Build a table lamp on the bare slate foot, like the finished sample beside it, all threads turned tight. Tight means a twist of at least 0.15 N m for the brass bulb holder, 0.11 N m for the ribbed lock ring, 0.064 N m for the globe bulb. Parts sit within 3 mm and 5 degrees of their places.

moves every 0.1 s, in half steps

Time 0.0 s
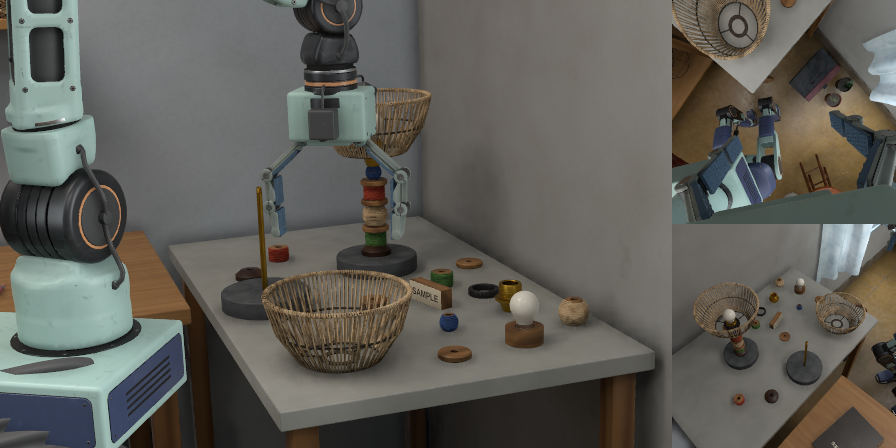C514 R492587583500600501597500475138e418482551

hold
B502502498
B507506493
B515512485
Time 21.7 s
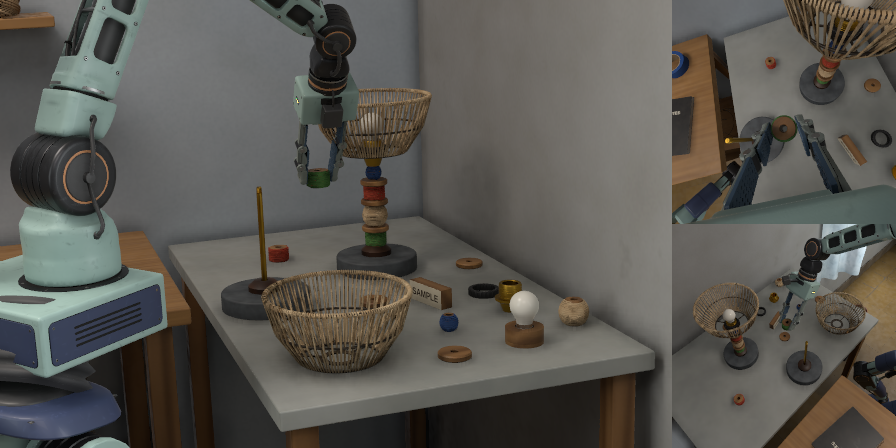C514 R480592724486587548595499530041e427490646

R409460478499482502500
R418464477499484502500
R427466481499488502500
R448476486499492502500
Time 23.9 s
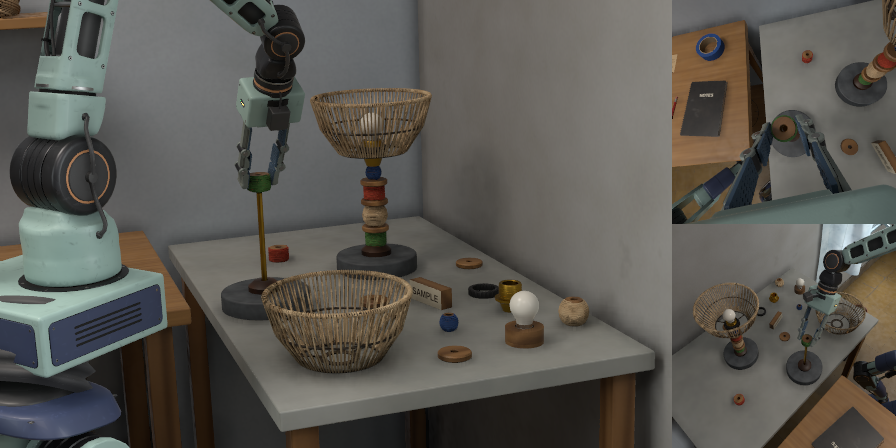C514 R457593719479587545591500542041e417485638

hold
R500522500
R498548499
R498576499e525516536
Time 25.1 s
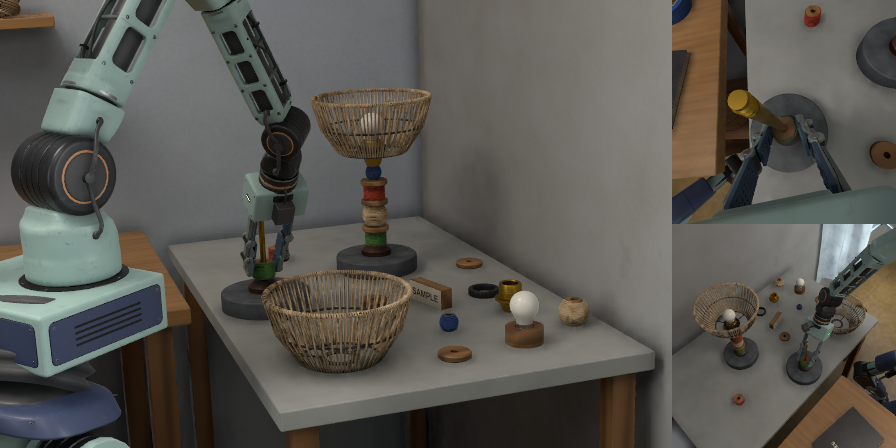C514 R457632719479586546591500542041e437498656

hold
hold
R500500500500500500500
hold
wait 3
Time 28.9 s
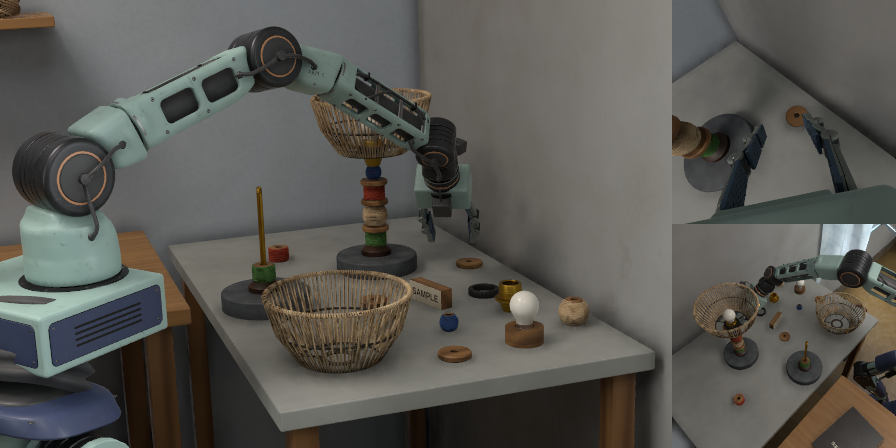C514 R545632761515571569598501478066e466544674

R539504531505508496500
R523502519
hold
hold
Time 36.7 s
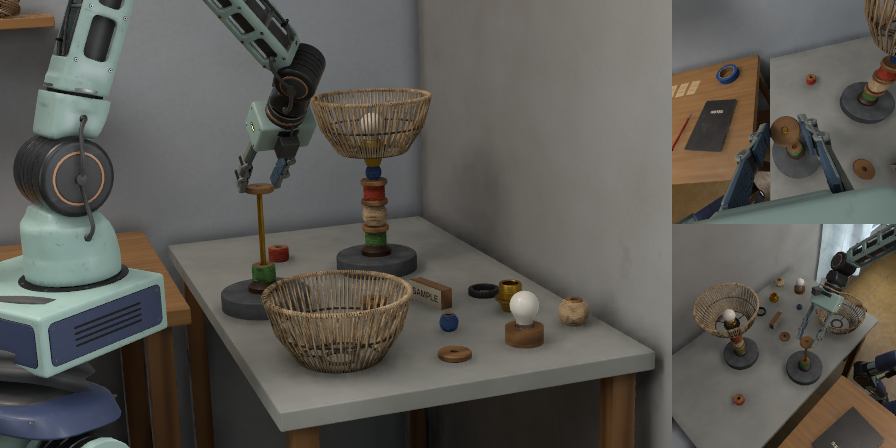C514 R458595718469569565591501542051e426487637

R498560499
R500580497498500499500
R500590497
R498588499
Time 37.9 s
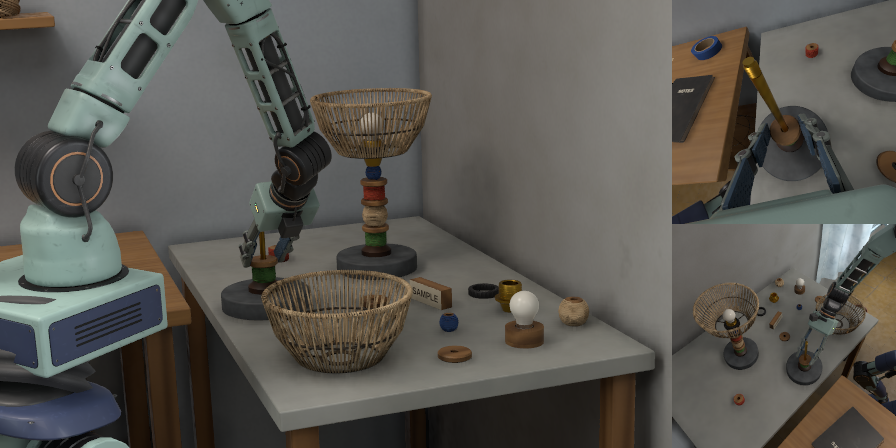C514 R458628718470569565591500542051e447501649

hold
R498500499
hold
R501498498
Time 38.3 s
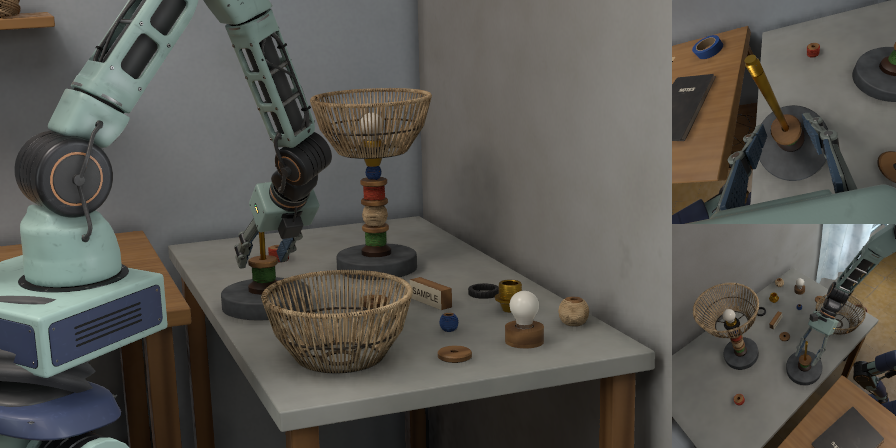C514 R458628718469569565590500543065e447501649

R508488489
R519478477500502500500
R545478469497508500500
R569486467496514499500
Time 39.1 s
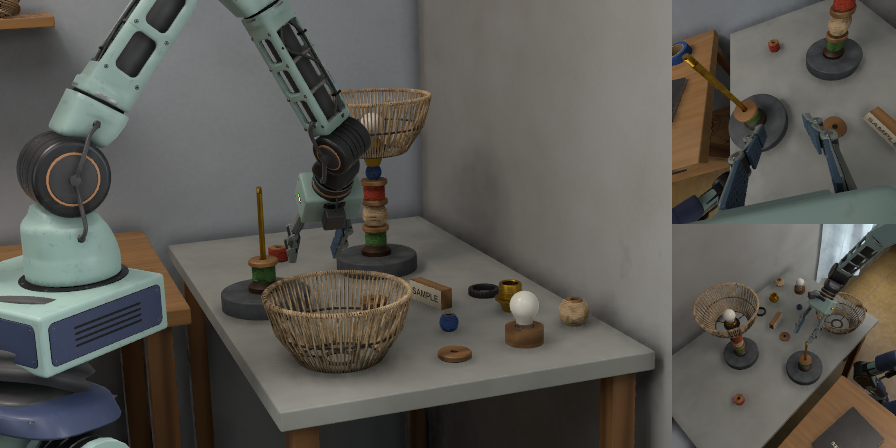C514 R484624706482573566597501526065e450500644

R604506470492522497500
R601506470492522497500
R604506470494522498500
R604508470494522498500
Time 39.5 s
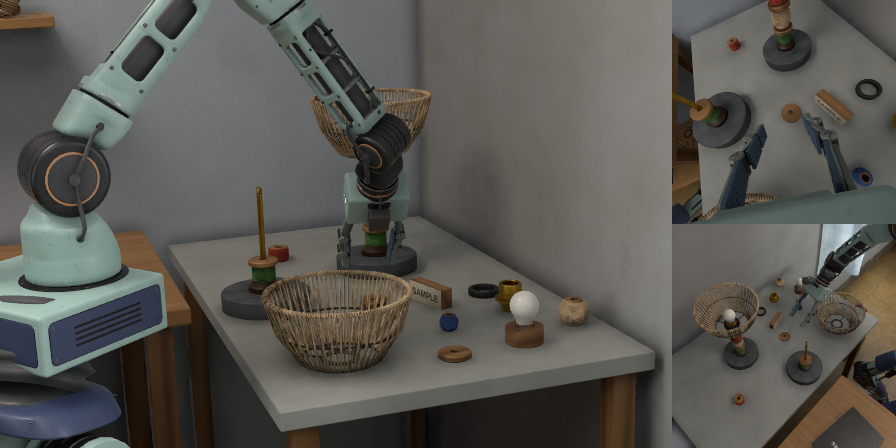C514 R506625700493577564599501510065e455505645

R603508469492522497500
R601506470492522497500
R603504472494522498500
R603506469493522500500e530536510
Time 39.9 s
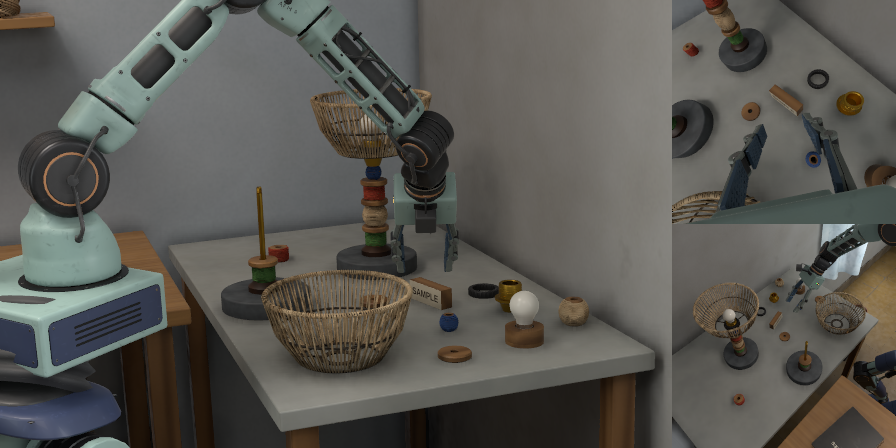C514 R529627693503580560600500494065e462512645

R603506469493522500500e532540511
R601506470494522498500e534544508
R605506468494524498500
R604506470493522500500
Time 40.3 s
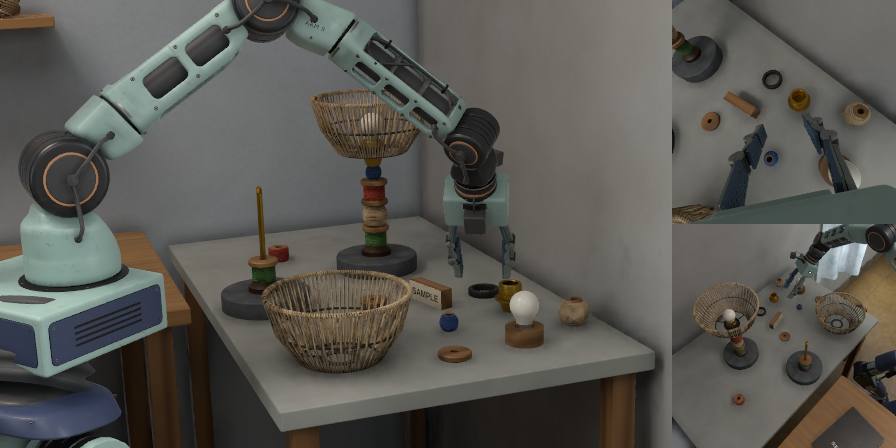C514 R549628687511583555598501480065e470522647

R603506472493522500500
R601506470496522499500
R594506470496520499500
R585506476496518499500
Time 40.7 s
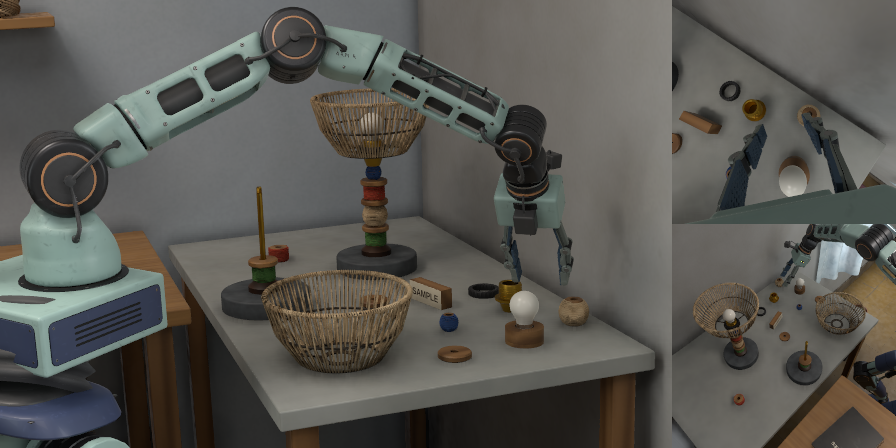C514 R571629680518586549594501465065e479537645

R562504483498512499500
R539502491500506497500
R519500494
hold
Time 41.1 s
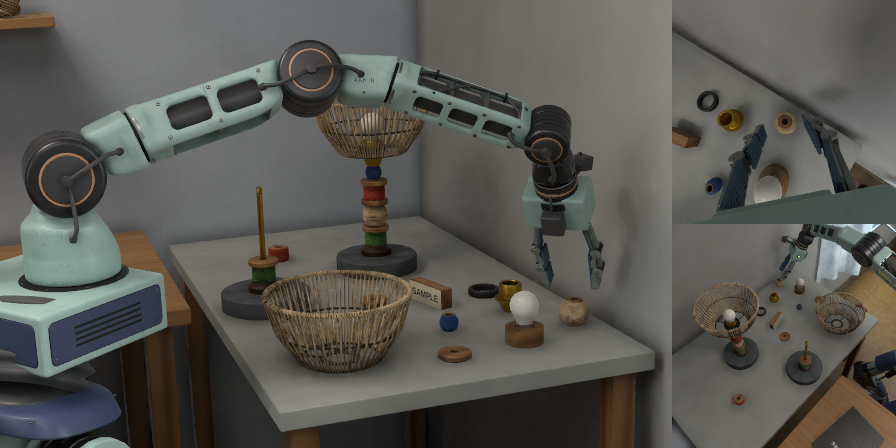C514 R583630677521587545591500458065e483546643

R500498500500500500500
hold
hold
hold
hold
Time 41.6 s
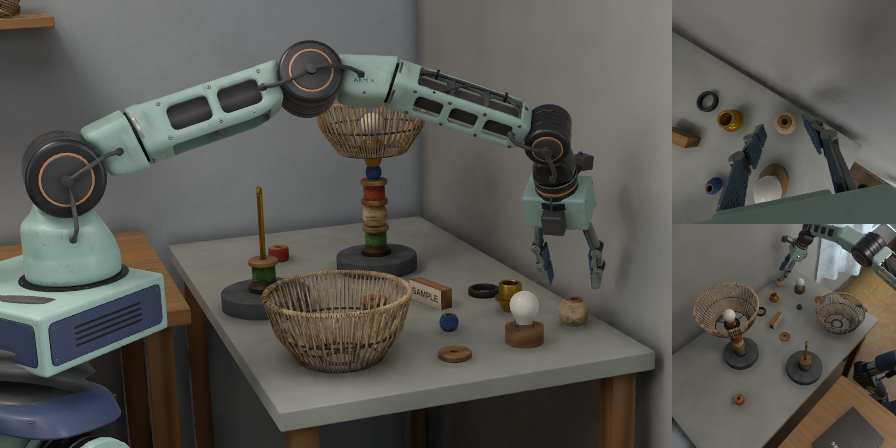C514 R583630677521587545591500458065e484546643

R504518505
R506536512
R508554516
R508556516
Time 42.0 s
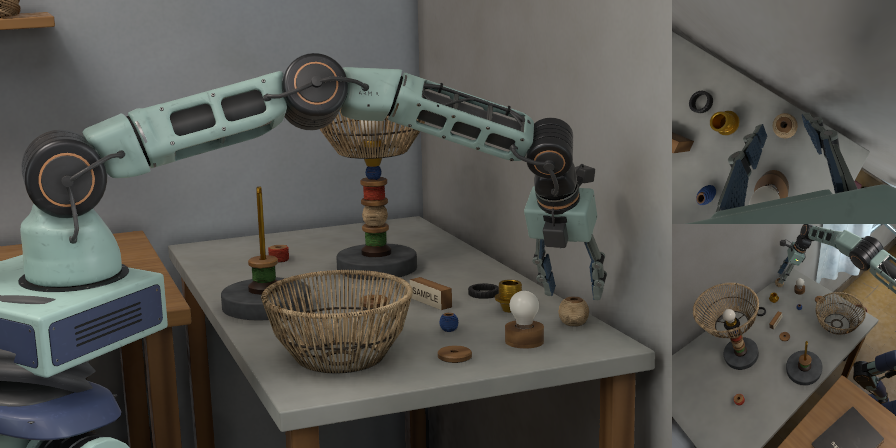C514 R584635679521587545591500458065e485553643

R506548512
R504532508
R502514504
hold
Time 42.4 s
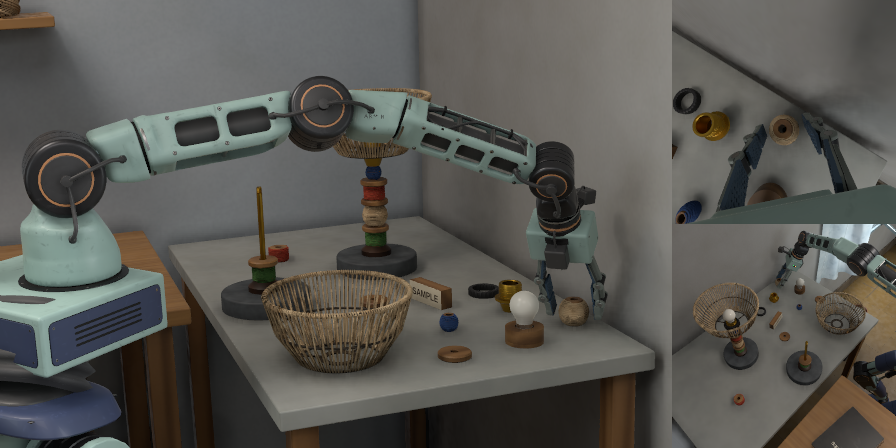C514 R585644681521587545591500458065e486559643

hold
R500500500501500498478
hold
hold
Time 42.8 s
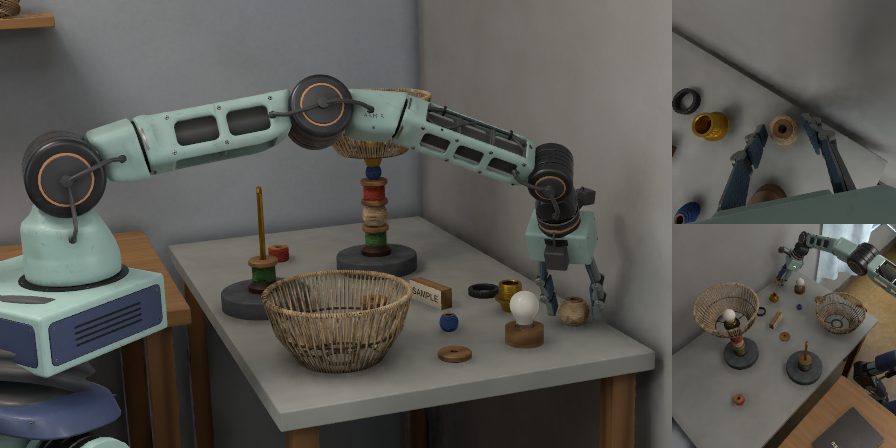C514 R585644681521586546591500458061e486558643

hold
hold
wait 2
R500500500499500502490
hold
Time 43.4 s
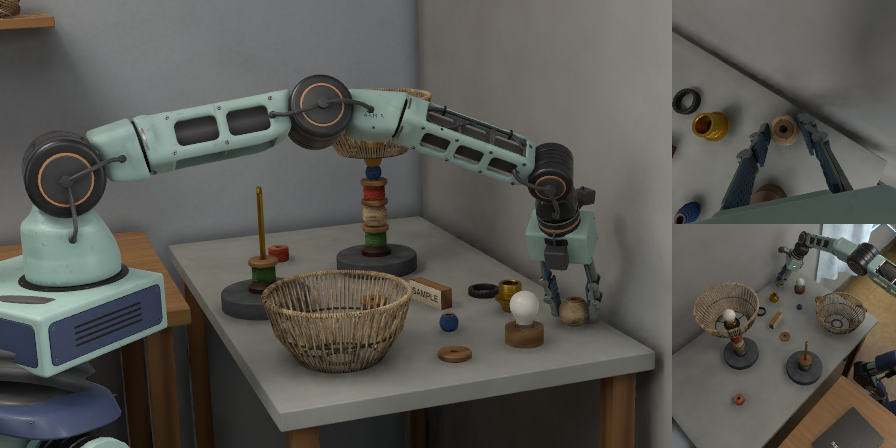C514 R585644681521587545591500458048e486559643

hold
hold
hold
R500480500
R493460502e489464512
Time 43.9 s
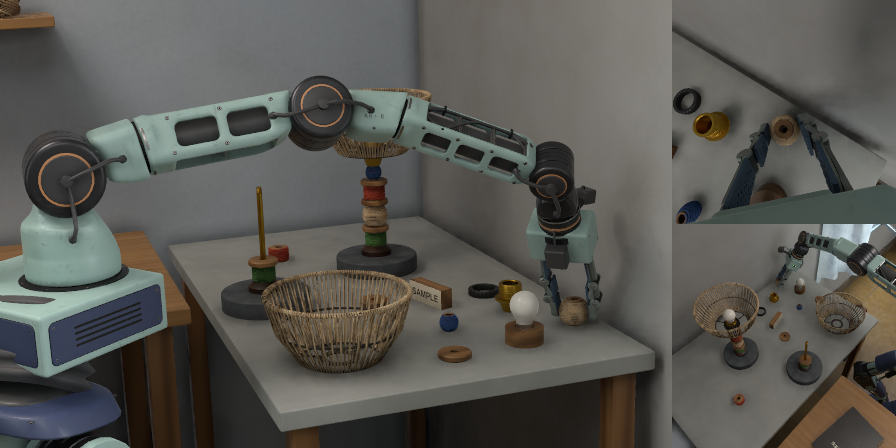C514 R585643681521587545591500458048e486558643

R466444509500494500500e475428527
R436440520500488500500
R417442525500486500500
R405450527499484502500
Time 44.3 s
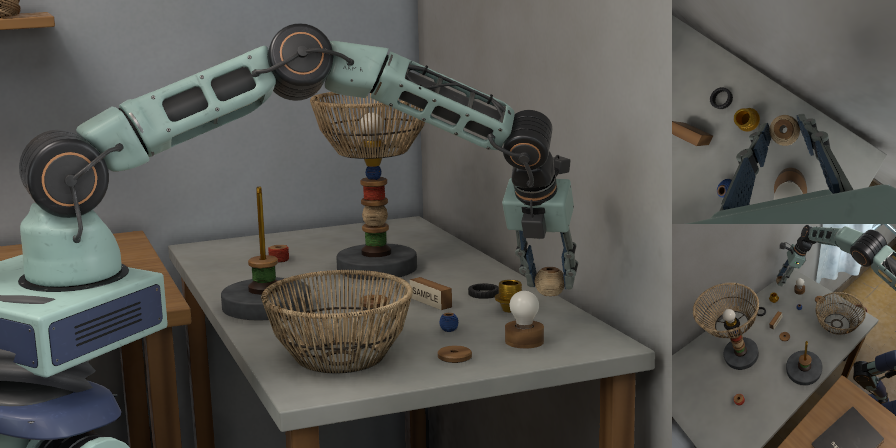C514 R576632684519586547593499463048e478538649

R401456529498484503500
R400456531499482502500
R400458531500482503500
R403458530500484503500e442434512
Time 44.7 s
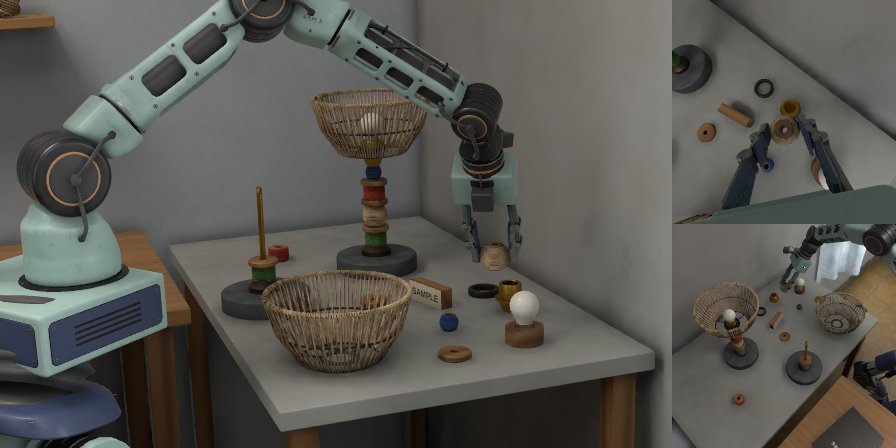C514 R552621691513586549597499475048e466518651

R403458530499484502500e440440510
R403458530499482502500e439442502
R403458530499482502500e438446497
R403458530500484503500e438450494
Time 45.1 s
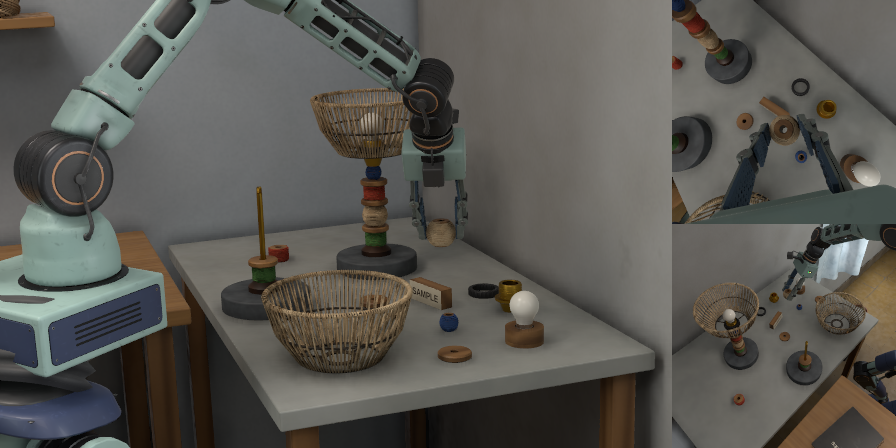C514 R533613696508586550599499486048e452505652

R402458532500484503500
R403458530499484502500
R403458530499484502500
R403456530499482502500
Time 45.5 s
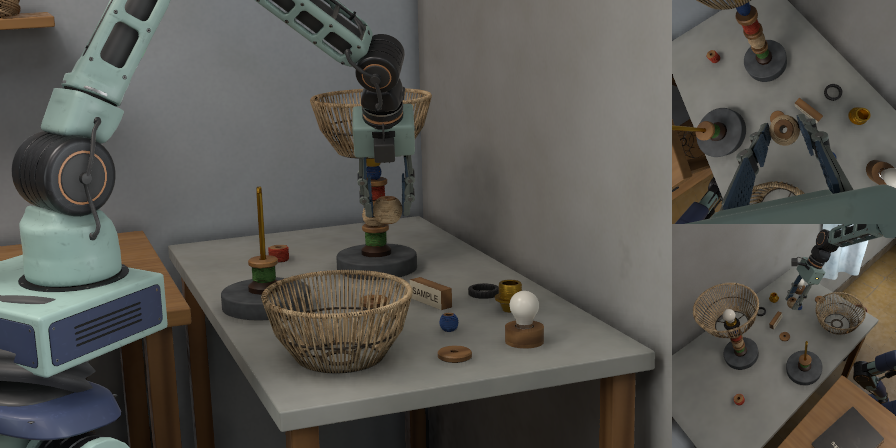C514 R512604703503587550600499497048e437495649

R403456530500482503500
R403458530500484503500
R403458530499484502500
R404458529499484502500
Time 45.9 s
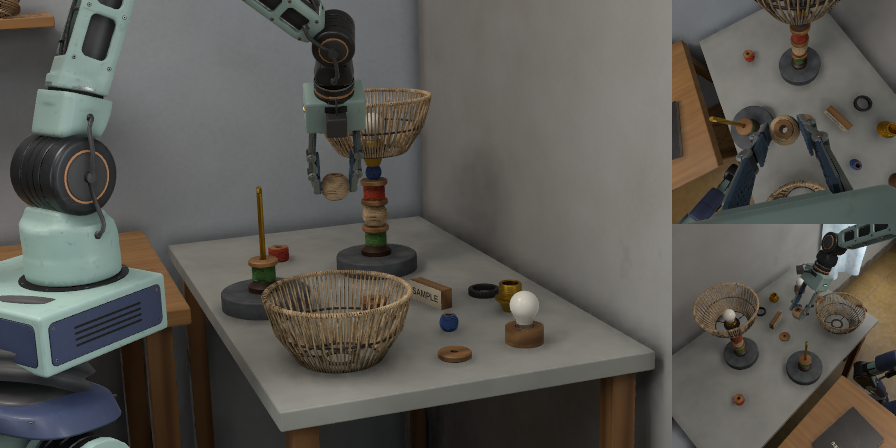C514 R487593710495587550599499511048e423487642

R403460530502484501500
R406458530502484501500
R413462528499484502500
R422466525499486502500
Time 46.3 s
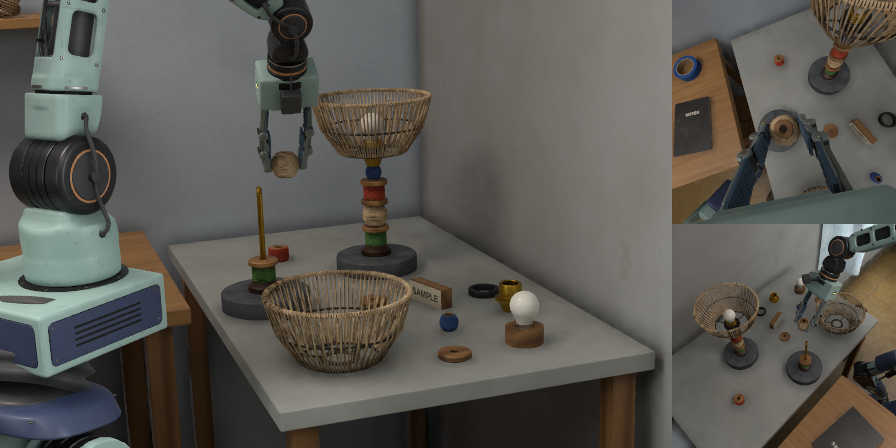C514 R467585716490587549598499522048e413484634

R441474519
R462484512502496501500
R484494505
R496498502
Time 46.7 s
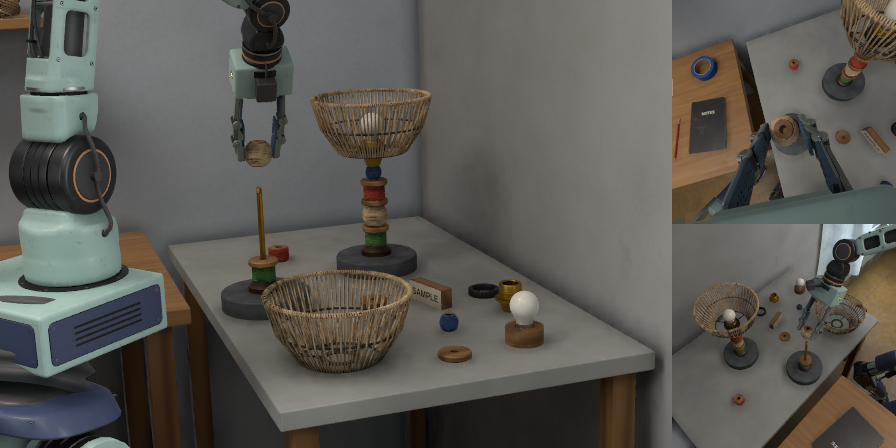C514 R457581719487587548597500526048e409482630

hold
hold
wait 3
R498520499
R497538500
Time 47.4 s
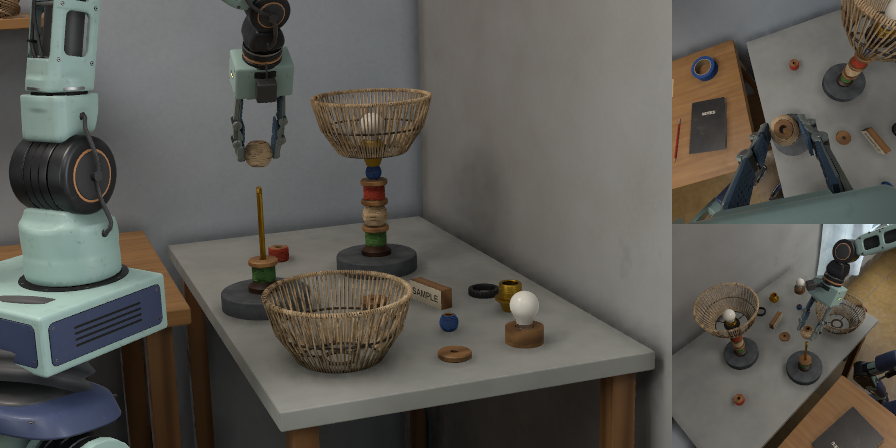C514 R457582719487587548597500526048e410483631

R497540500
R498532499
R501524498
R501518498
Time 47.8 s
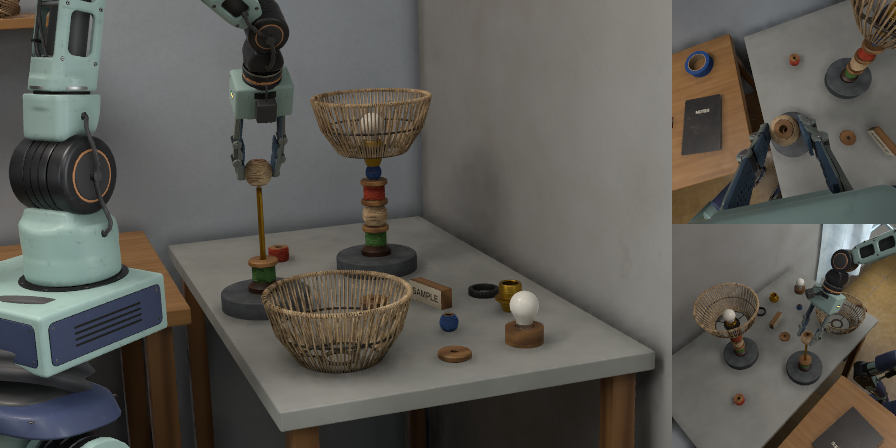C514 R457590719487586549597500526048e412483634

R500512500
R498508499
hold
hold
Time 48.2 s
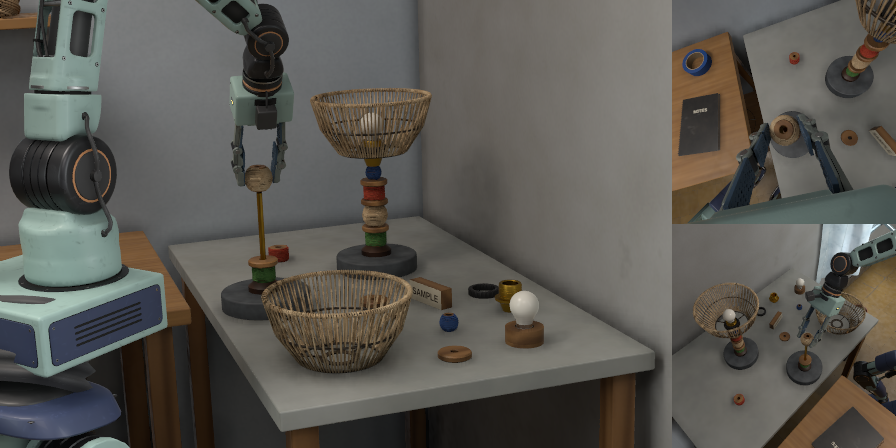C514 R457592719487586549597500526048e412484635

hold
R501516498
R501536498
R500558497
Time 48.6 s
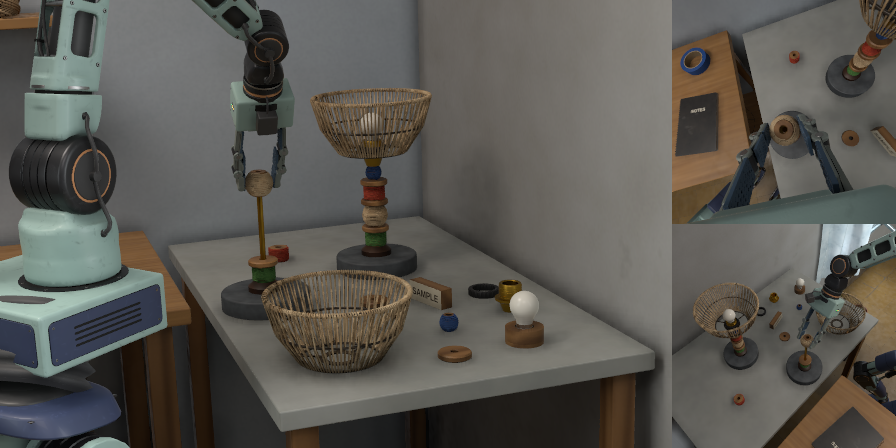C514 R457595719487586549597500526048e414484637

R500576497
R501586496
R501586496e534522552
R499576494
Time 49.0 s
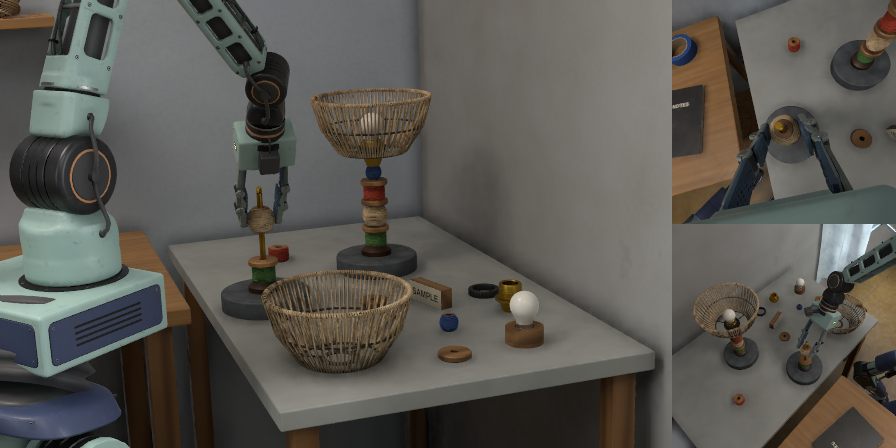C514 R457612719487586550597500526048e421488646

R499564494496500499500
R499546494
R499532494
R499518494
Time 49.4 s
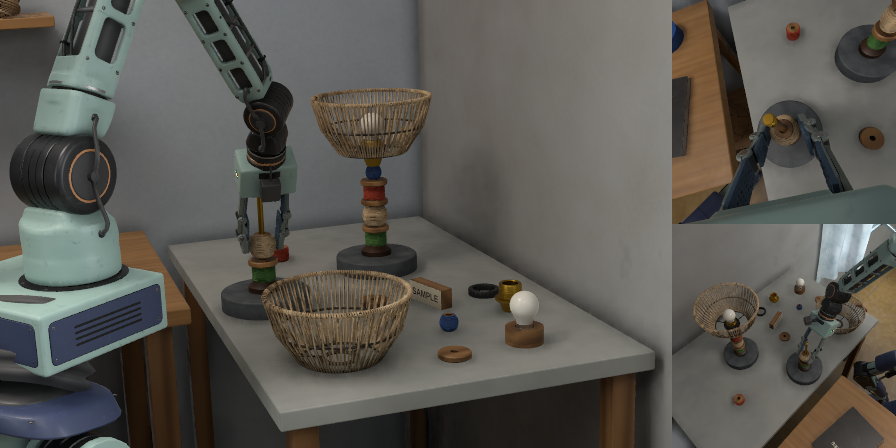C514 R457622720487586549597499526048e426491652

hold
hold
R500500500500500500500
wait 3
R500500500500500500514
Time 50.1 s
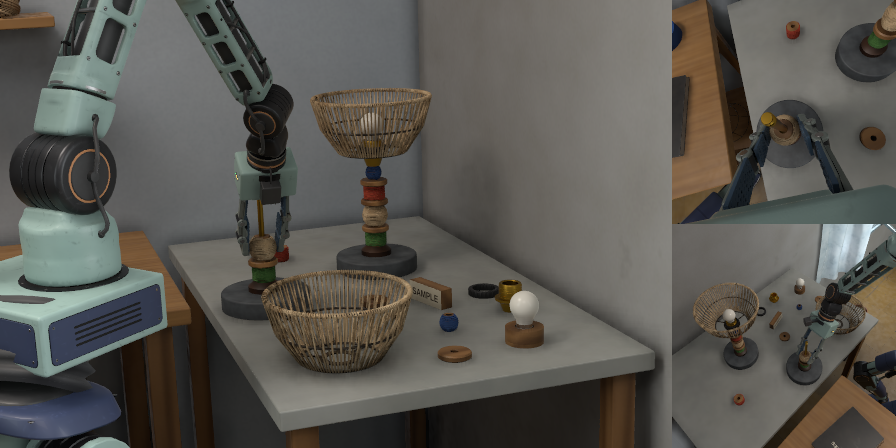C514 R457623720487586549597499526048e426492652

hold
hold
hold
hold
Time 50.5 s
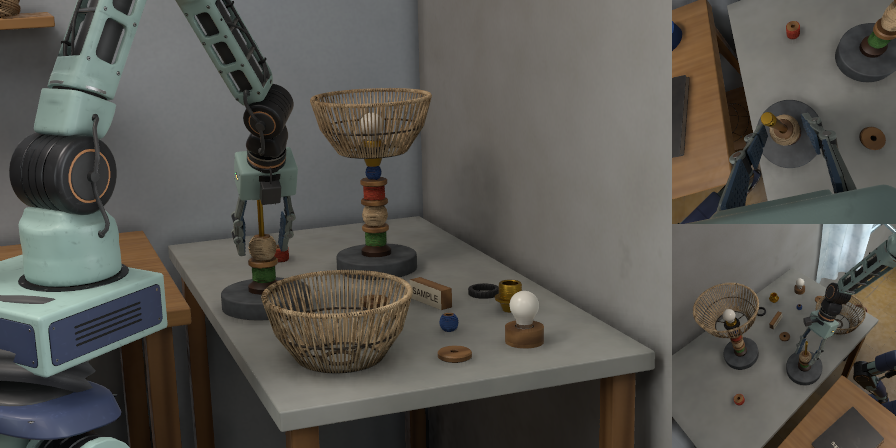C514 R457623720487586549597499526062e426492652

R502488491499500502500
R504474478
R507456470498502499500
R513442465496504499500
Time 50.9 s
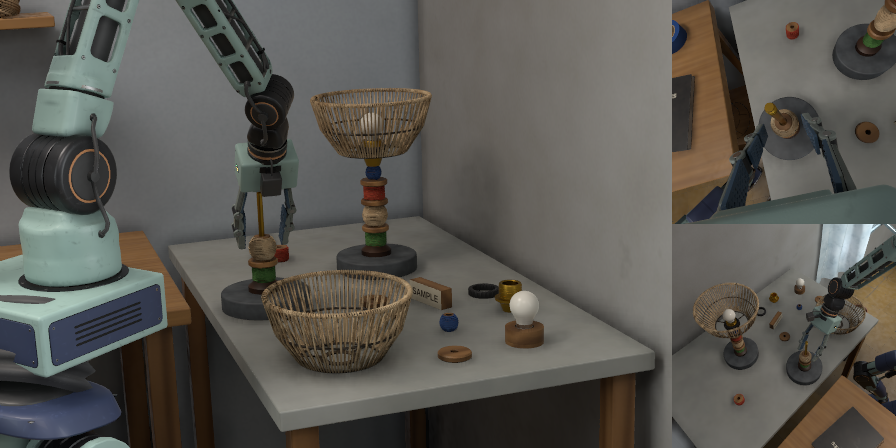C514 R458617716488587548597499525062e423489647

R531446468490510497500
R555462473481518496504
R571494488475524497500
R586526504472528497500
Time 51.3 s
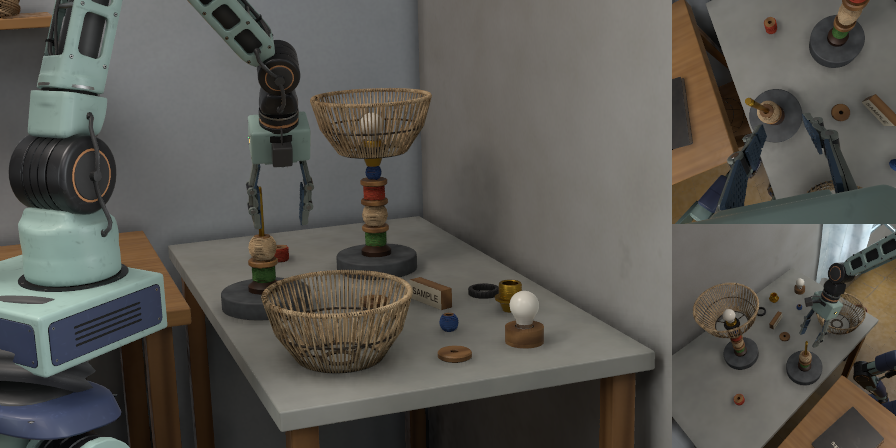C514 R468609710495592538599500513066e419487645

R591550515472528497500
R587556520471528499500
R585558520471530499500
R582560521473528500500
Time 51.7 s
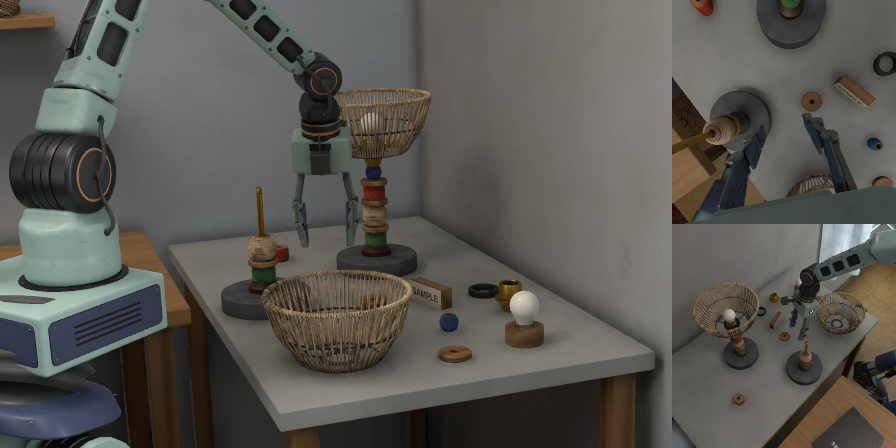C514 R488621713501599517600501492066e427499666

R576558519476526502500
R570550517479524502500
R552538514487516501500e526568552
R533524509494508501500e519544529
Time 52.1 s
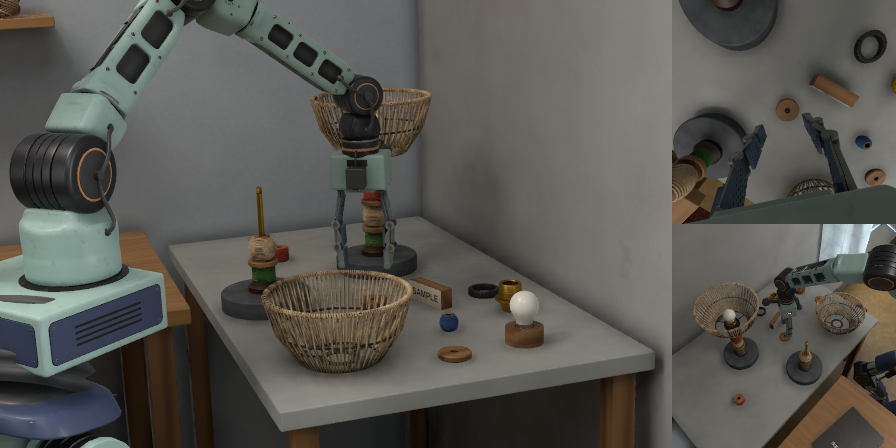C514 R502632717500600501597500475066e435517682

R516512505498502499500e510518510
hold
hold
hold
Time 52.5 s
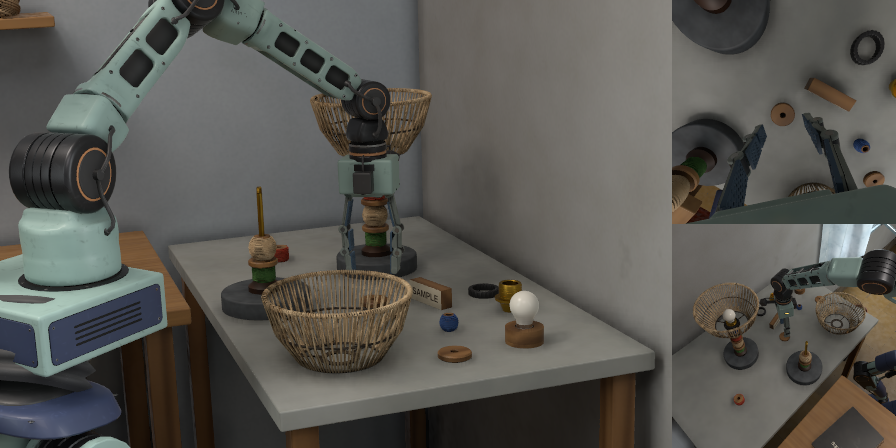C514 R504633718500600500597500474066e437519683

hold
hold
hold
R500516500
R500534500
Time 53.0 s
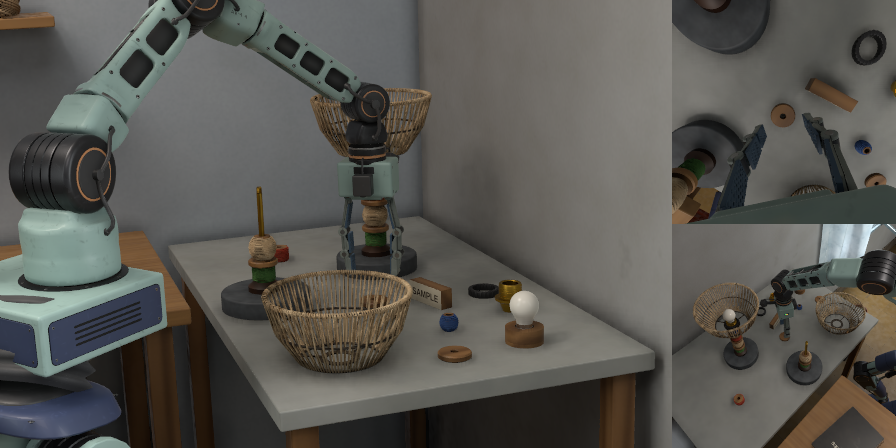C514 R504636718500600500597500475066e437520683

R498550499
R500556497
R500546497
R500530500
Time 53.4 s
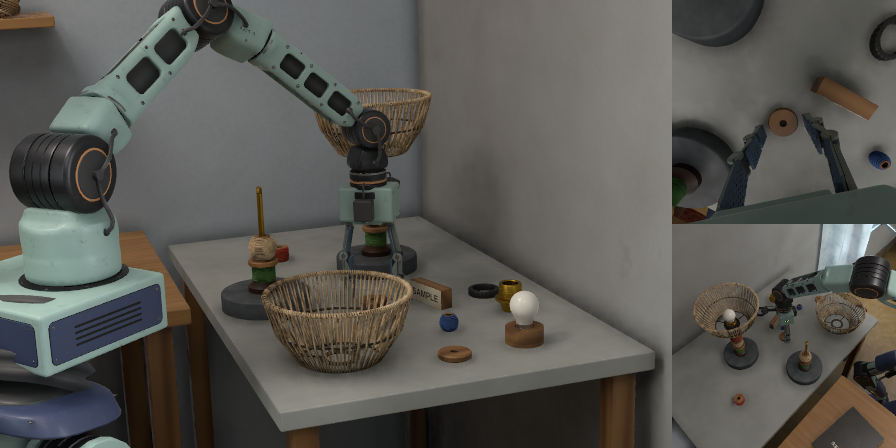C514 R504646717500600500597500474066e440525685

R499512502
R500504500
R500500500
R500500500500500500478
hold
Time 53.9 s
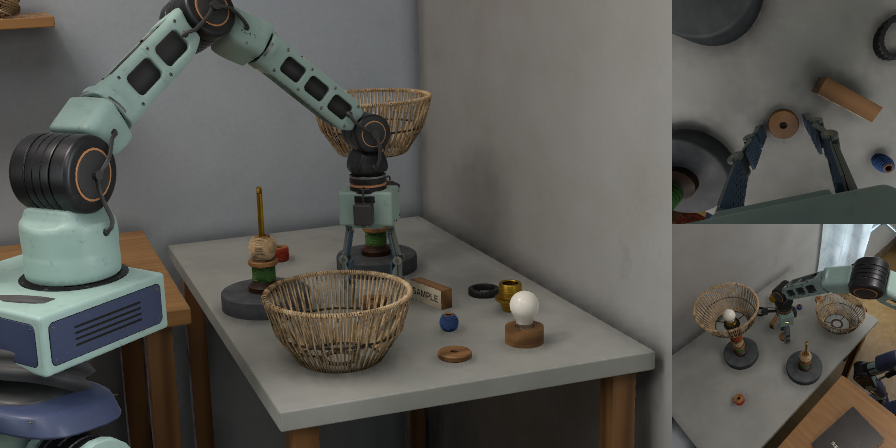C514 R504647718500600500597500474065e440526686

hold
hold
hold
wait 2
R500500500500500500490
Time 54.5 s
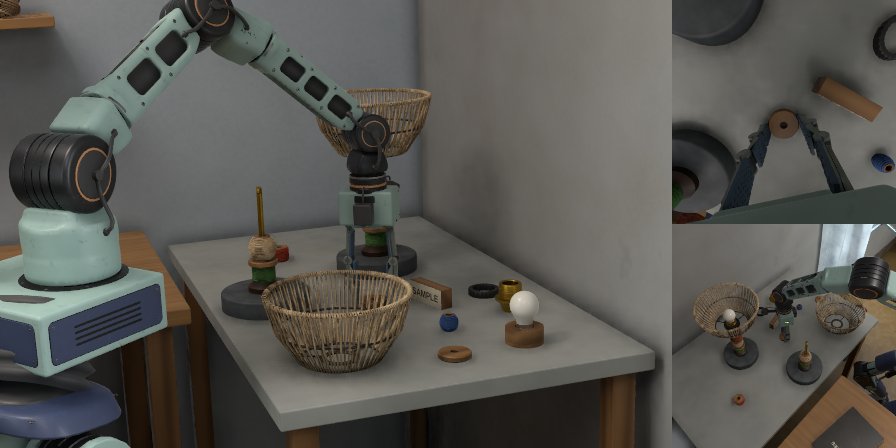C514 R504647718500600500597500474051e440526686

hold
hold
hold
hold
R500482500
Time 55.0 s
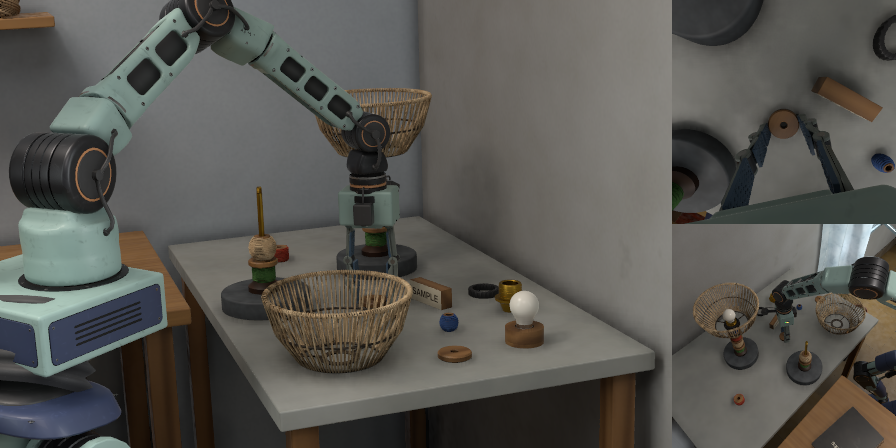C514 R504647718500600500597500474051e440526686

R497462500
R488436503
R476420505
R468410506e456450482
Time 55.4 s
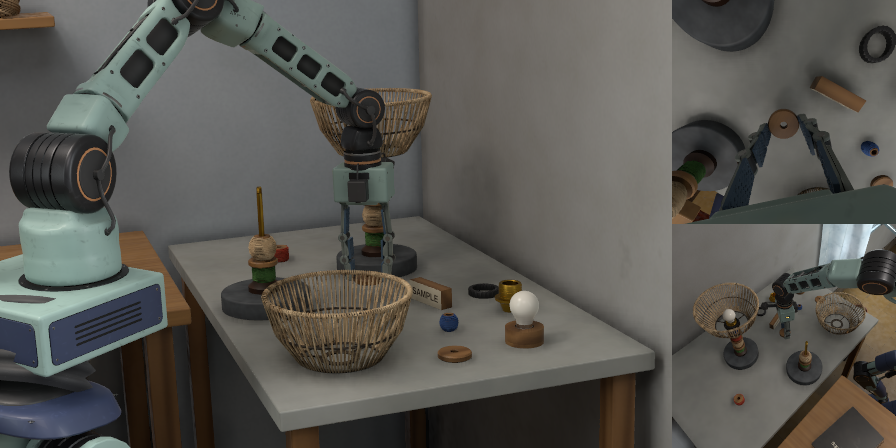C514 R502637718501600500597500475050e436518683

R461408509e451452482
R457408508e453452476
R457408508e456454472
R454410508e457458471
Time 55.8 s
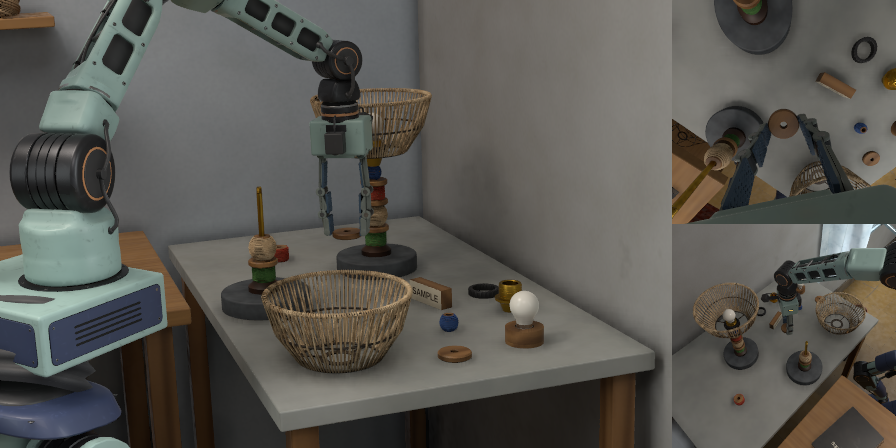C514 R492614720501600500597499475050e425507677

R450412510
R444418511
R438422514
R428432517
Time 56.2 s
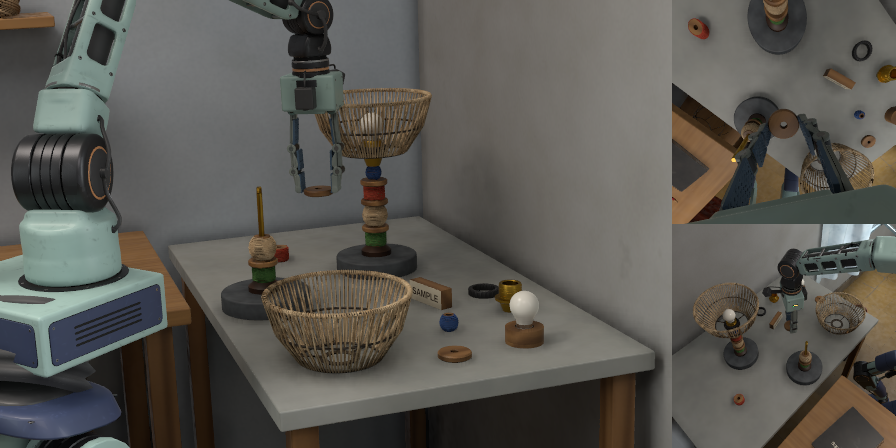C514 R480595722501600500597499475050e415498669

R421444516
R422460515
R428472514
R444484511
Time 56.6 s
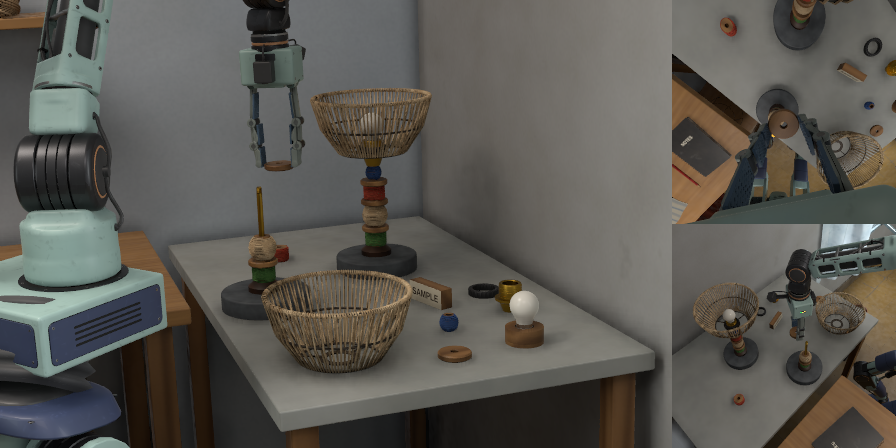C514 R465586725501600500597499475051e407492662

R465490507
R485496504
R496498502
hold
